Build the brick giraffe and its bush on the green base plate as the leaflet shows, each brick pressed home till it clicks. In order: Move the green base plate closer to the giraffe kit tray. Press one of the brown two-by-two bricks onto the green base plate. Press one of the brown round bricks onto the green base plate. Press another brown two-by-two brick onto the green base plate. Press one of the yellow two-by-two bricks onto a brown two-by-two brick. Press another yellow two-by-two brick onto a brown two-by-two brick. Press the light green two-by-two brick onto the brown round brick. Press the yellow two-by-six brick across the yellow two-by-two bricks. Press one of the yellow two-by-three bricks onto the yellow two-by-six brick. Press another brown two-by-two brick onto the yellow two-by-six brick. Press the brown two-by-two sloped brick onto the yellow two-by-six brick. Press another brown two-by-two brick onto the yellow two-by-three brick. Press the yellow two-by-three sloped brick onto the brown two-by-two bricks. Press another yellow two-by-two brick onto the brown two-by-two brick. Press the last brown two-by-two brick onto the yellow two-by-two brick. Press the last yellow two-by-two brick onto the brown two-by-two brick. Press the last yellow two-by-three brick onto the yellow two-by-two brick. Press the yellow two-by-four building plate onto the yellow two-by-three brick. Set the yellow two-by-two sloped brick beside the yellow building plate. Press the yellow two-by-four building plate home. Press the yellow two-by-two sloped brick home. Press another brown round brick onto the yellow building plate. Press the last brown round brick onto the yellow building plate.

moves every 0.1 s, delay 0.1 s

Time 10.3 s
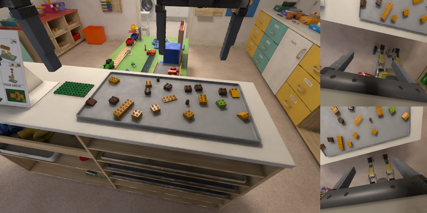C544 R517533318500600500598500481110e577490279 L444531303500600500598500481110e388492260 E511545

hold
B500500497
B500500489
B500500477
R501500500 B500500466
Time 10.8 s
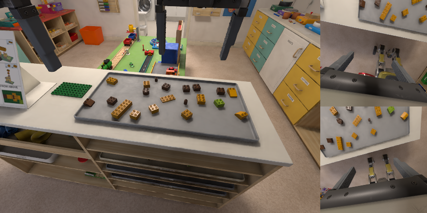C544 R517533318500600500598500481110e576490280 L445531303500600500598500481110e388492259 E511545

L501500500 B500500456
R501500500 B500500447
L501500501 B500500439
B500500433
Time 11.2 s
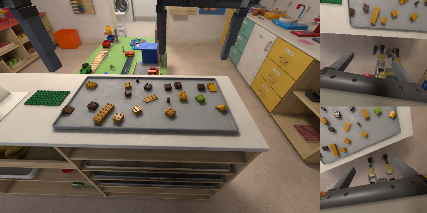C544 R517533318500600500598500481110e576490281 L445531303500600500598500481110e388492257 E511545

B500500428
B500500425
B500500423
B500500423
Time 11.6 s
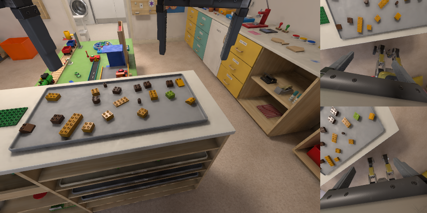C544 R517533318500600500598500481110e575490281 L445531303500600500598500481110e388492257 E511545

B500500424
B500500428
B500500433
B500500440
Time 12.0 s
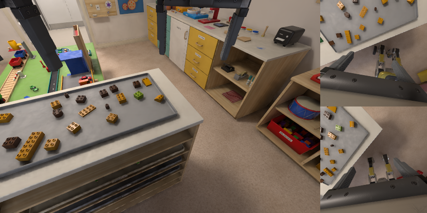C544 R517533318500600500598500481110e575490281 L445531303500600500598500481110e388492257 E511545

B500500448
B500500457
B500500467
L499500499 B500500477
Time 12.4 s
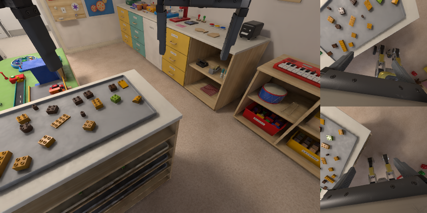C544 R517533318500600500598500481110e576490280 L445531303500600500598500481110e388492259 E511545

R499500500 B500500489
B505500502
R499500500 B519500516
B533501528
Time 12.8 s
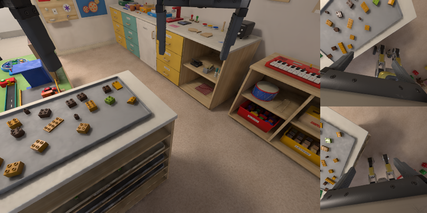C544 R517533318500600500598500481110e577490278 L445531303500600500598500481110e389492261 E511545

L500501503 B541501534
R499501502 L499501501 B538501531
B525501520
R500499498
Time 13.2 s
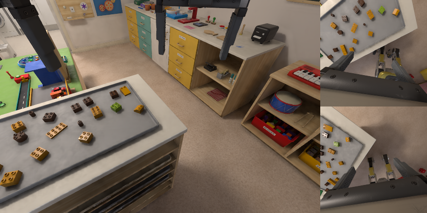C544 R517534318500600500598500481110e577490276 L444531303500600500598500481110e388492259 E511545

hold
hold
hold
hold
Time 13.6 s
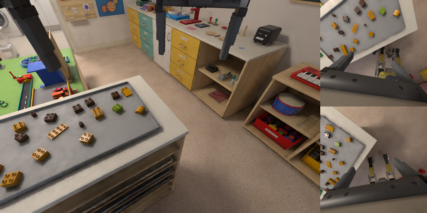C544 R517533318500600500598500481110e577490279 L444531303500600500598500481110e388492260 E511545

hold
E501500
E514501
E541502
E572503
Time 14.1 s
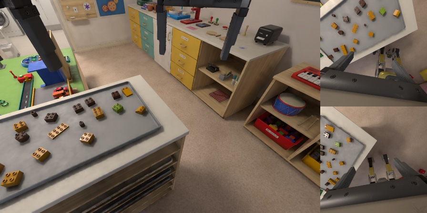C544 R518533318500600500598500480110e577490278 L445531303500600500598500480110e389492262 E512545

E592504
E593504
E573503
hold
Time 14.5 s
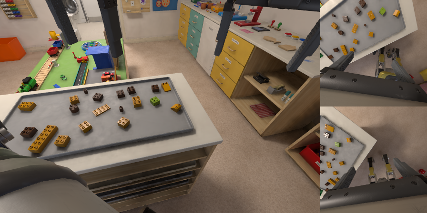C545 R547533308500600500586500448110e590490250 L474530318500600500586500448110e406492298 E532546

hold
hold
hold
hold
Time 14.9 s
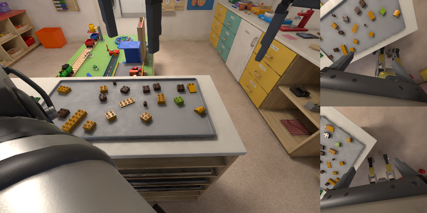C546 R558533300500600500577500436110e592490237 L487530322500600500577500436110e418492311 E540546

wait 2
L489505503500494500500
L476511506500488500500
L465516509500483500500
L461518510500480500500e473548501
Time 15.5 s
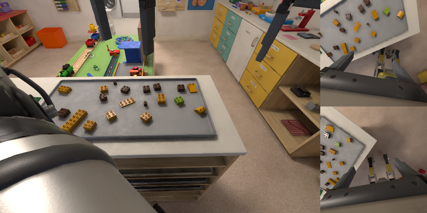C546 R559533300500600500577500436110e592490237 L482533323500600500582500443110e413497312 E540546

L469514508500484500500e482541501
L480509505500490501500e491529502
L486507504500492501500e494520500
L486506503500492501500e493512495
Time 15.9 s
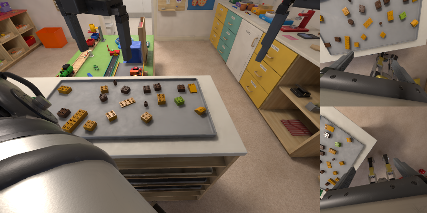C546 R559533300500600500577500436110e592490237 L469539326501600500593499464110e405515313 E540546

L486506503501493501500e491507491
L486507503501493500500e491504488
L482509505500491500500e484492474
L472513507500486500500e478479455
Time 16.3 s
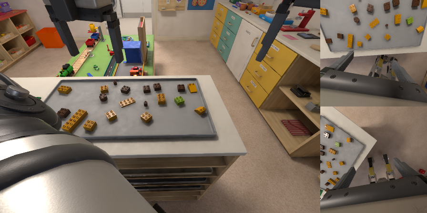C546 R558533300500600500577500436110e592490237 L463542327500600500597500475110e401519309 E540546

L464516509500482500500e479473445
L458519510500479500500e485478447
L455521511500477500500e490487455
L454521512500476500500
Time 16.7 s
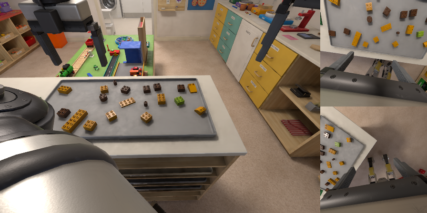C545 R559533300500600500577500436110e592490237 L448549331500600500600500500110e393510288 E540546

L454521512500476500500
L454521512500476501500e495503479
L454521512500476501500e496504485
L454522512500476500500e498502489
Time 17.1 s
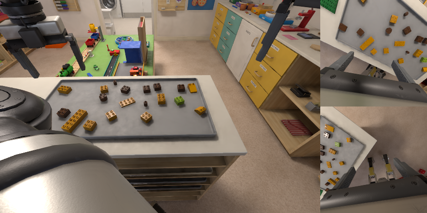C546 R559533300500600500577500436110e592490237 L428558336500600500593500537110e391509275 E540546

L454522511500476501500
L454521512500477501500
L454521512500477500500
L454521512500476500500
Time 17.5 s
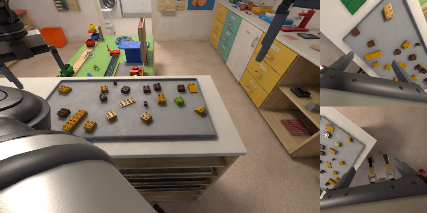C546 R559533300500600500577500436110e592490237 L407568341500600500574500568110e390510271 E540546

L455521512500476501500
L455521512500477501500
L455522512500477501500
L455522513500476501500
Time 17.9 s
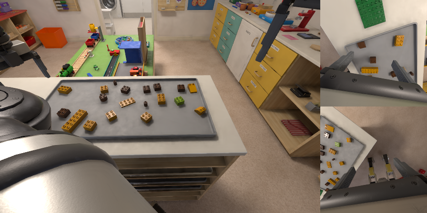C546 R559533300500600500577500436110e592490237 L387577346501600500545500589110e390511275 E540546

L455522513501476501500
L459524512501477500500
L465526510500479500500
L479526508500487500500
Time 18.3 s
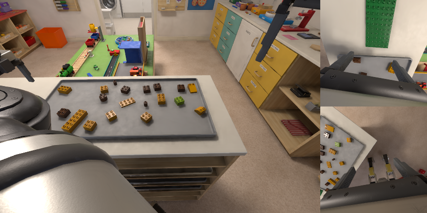C546 R559533300500600500577500436110e592490237 L367587351500600500510500600110e390517284 E540546

L492523504500495500500
L499514502
hold
hold
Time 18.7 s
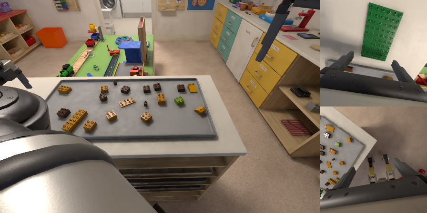C546 R559533300500600500577500436110e592490237 L361597353501600500497500600110e391522291 E540546

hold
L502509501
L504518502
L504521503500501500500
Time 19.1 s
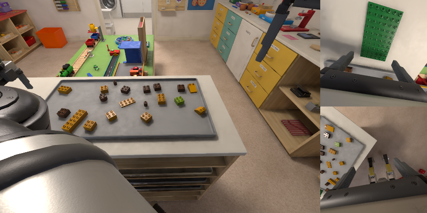C546 R558533300500600500577500436110e592490237 L361598353500600500498500600110e391522291 E540546

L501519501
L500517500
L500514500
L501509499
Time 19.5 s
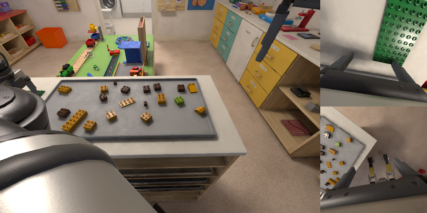C546 R558533300500600500577500436110e592490237 L362606354500600500498500600110e392525294 E540546

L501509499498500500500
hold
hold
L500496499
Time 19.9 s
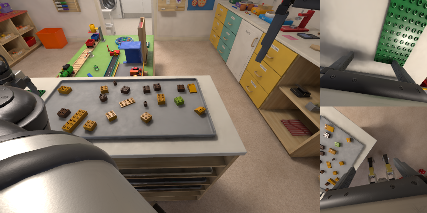C545 R558533300499600500577501436110e592490238 L362607354500600503498497600110e391525293 E540546

L500485501
L497480514
L495483527499501500500
L495493530
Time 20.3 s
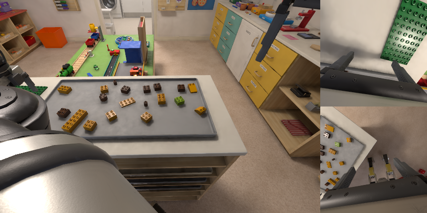C545 R558533300500600500577500436110e592490237 L361602356500600501498499600110e393524295 E540546

L496499524
L498499513
L499499504500500501500
hold
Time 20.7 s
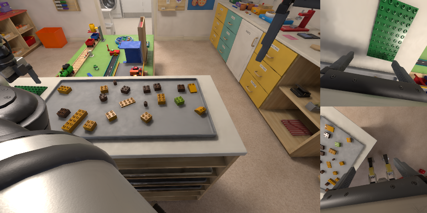C546 R558533300500600500577500436110e592490237 L360600366501600500499500600110e399530308 E540546

hold
hold
hold
L499503506500501503500
L498506512500503506500
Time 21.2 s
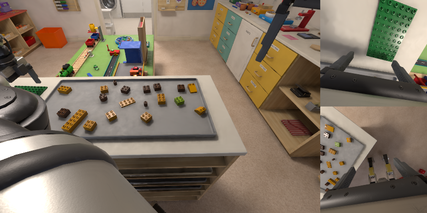C546 R559533300500600500577500436110e592490237 L360600367499600500499500600110e399530308 E540546

L499508514500503507500
L499509512500502507500
L500511507
L500513504
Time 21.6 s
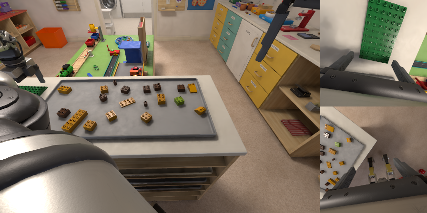C546 R559533300500600500577500436110e592490237 L359604372490599500503500600110e403532312 E540546

L499512501
L499510501
L500506500
hold
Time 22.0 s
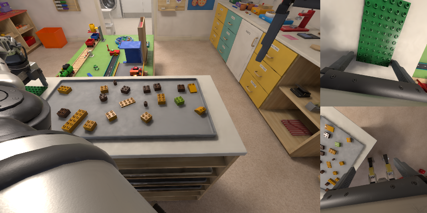C546 R559533300500600500577500436110e592490237 L359609373490599500503500600110e406535316 E540546

hold
hold
L500500500500500501460
L500500500500500501460
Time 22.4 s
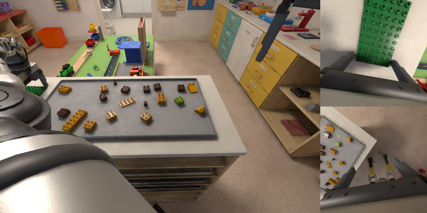C546 R559533300500600500577500436110e592490237 L359609372489599500503500600109e406535316 E540546

L500500500500500500460
L500500500500500500490
L500500500500500500490
L500500500500500500490
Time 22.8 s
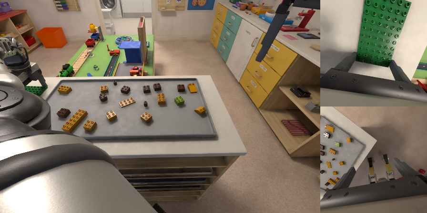C546 R559533300500600500577500436110e592490237 L359609373489599500503500600094e405535315 E540546

hold
hold
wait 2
L503488498
L506477494
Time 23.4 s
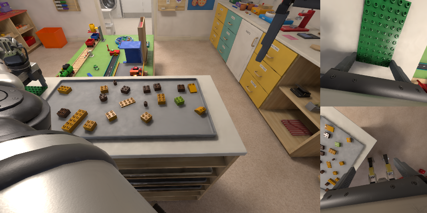C546 R559533300500600500577500436110e592490237 L359608372489599500503501600094e405535315 E540546

L506477483
L506483472e474482457
L505489462500499499500
L506495453500498499500
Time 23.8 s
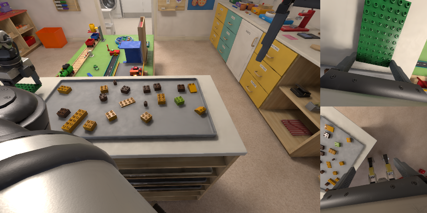C546 R559533300500600500577500436110e592490237 L362599363488599501503500600094e395527301 E540546

L506499448500498499500
L506501447499498499500
L506501447499498499500e494486453
L506501446
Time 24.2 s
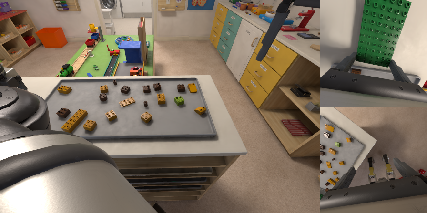C546 R558533300500600500577500436110e592490237 L364598341489599500500500600094e389518279 E540546

L505503448500498500500
L504506451
L504512463499499499500
L502519481
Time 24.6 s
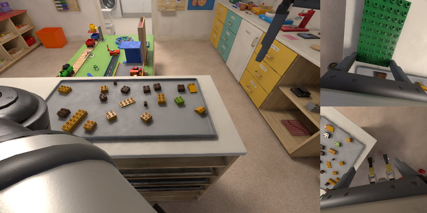C546 R558533300500600500577500436110e592490237 L366601319489599500497500600094e389512259 E540546

L501519494e499502505
L500513499e500497509
L500507499e500497507
L500505500
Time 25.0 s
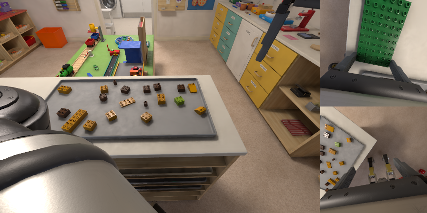C546 R559533300500600500577500436110e592490237 L367607316490599500497500600094e390512259 E540546

L500504500
hold
L500501500500500500500
hold
hold
